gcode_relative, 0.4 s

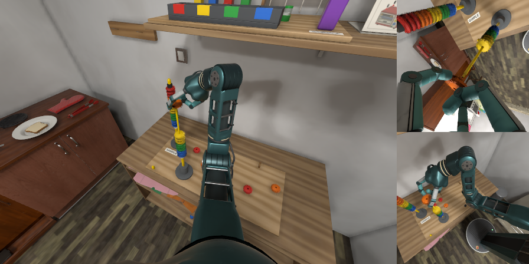R 513 285 504, -7 63 -78, -88 -40 -25, 48, tips 0 -31 141, -19 -11 99, -38 22 153. Base. Head 23 45. Camera 105 32 831, 65 28 -70, 40 -92 0

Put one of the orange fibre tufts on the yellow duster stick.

G91 G1 X-1.7 Y0.5 Z-6.4 A0.0 B0.0 C0.0 S32.7
